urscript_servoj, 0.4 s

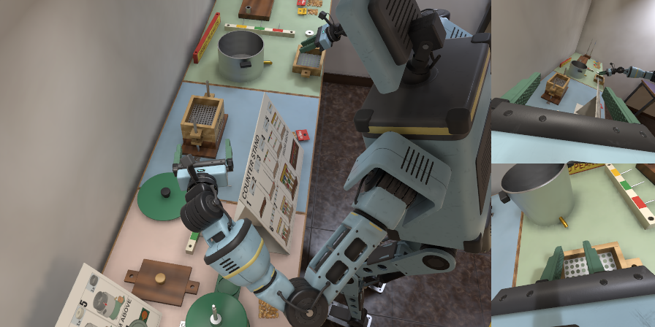R joints 44 75 -36 87 -84 22 -23, 571 -529 98, 78 20 -60, 25 -97 0, 35. L joints 44 59 10 106 -58 63 -38, 504 342 394, 50 -85 -13, -85 -51 8, 110. Torso joints 427. Base. Camera 77 925 1220, 29 -55 -78, -89 -46 -1
servoj([0.7669, 1.3154, -0.6246, 1.5122, -1.4630, 0.3852, -0.4078]) # right
rq_move(173) # right
servoj([0.7681, 1.0242, 0.1764, 1.8469, -1.0120, 1.1067, -0.6717]) # left
rq_move(0) # left
set_torso([0.427])
set_base([0.000, 0.000, 0.0000])

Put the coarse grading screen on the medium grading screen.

servoj([0.6029, 1.2837, -0.4121, 1.2721, -1.0277, 0.5169, -0.9537]) # right
